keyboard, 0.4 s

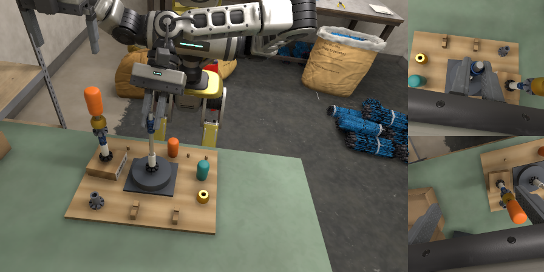R -266 285 542, 0 100 0, 100 0 -5, 110. L -71 392 427, -11 76 -64, -98 0 17, 16. Base. Camera 607, 8 70 71, 99 -12 0

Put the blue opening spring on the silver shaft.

L> f63 x16
